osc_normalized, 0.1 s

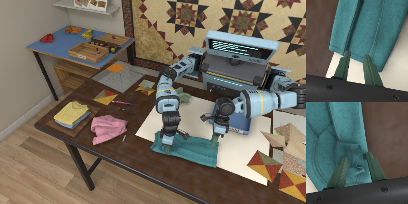R 680 -159 30, 5 1 -100, 97 22 5, 37. L 577 38 73, 31 0 -95, -93 -23 -30, 26. Base. Camera 1242 58 900, -65 -35 -68, -46 89 -1

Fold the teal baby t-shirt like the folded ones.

[0.000, 0.000, 0.000, 0.000, 0.000, 0.000, 0.46, 0.000, 0.000, 0.000, 0.000, 0.000, 0.000, 0.53, 0.000, 0.000, 0.000]
